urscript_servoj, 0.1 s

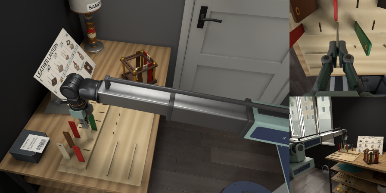R joints 1 92 217 217 0 -92 -2, 944 -19 158, 0 0 -100, 1 -100 0, 3. Torso joints 626. Base. Camera 604 458 917, 12 -66 -74, -98 -19 1
servoj([0.0221, 1.6037, 0.217, 0.217, 0.0026, -1.6020, -0.0286])
rq_move(248)
set_torso([0.626])
set_base([0.000, 0.000, 0.0000])

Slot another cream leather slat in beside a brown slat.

servoj([0.0222, 1.6263, 0.217, 0.217, 0.0028, -1.6244, -0.0287])
rq_move(255)
set_base([0.000, 0.000, 0.0001])
